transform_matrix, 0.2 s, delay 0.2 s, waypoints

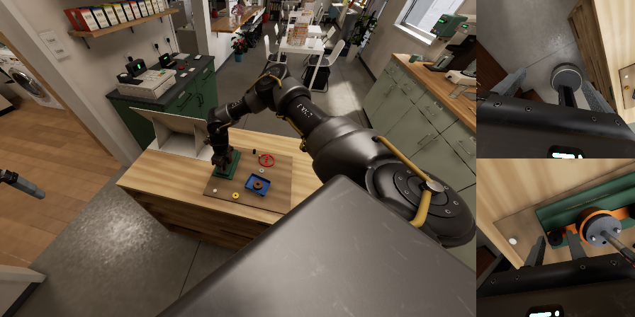R 561 -258 74, 0 0 -100, 55 -83 0, 42. L 549 315 360, 0 0 -100, 0 -100 0, 110. Head -35 49. Camera 114 -44 715, 54 -37 -76, -57 -82 0
right matrix: 0.834 0.551 0.001 0.561 0.551 -0.834 -0.001 -0.258 0.000 0.001 -1.000 0.074; gripper: 0.042
left matrix: 1.000 0.000 -0.001 0.549 0.000 -1.000 0.000 0.315 -0.001 0.000 -1.000 0.360; gripper: 0.110
head: -0.603 0.863

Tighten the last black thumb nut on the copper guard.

right matrix: 0.087 0.996 0.002 0.561 0.996 -0.087 -0.002 -0.257 -0.002 0.002 -1.000 0.074
left matrix: 1.000 0.000 0.000 0.548 0.000 -1.000 0.000 0.315 0.000 0.000 -1.000 0.360
head: -0.593 0.860
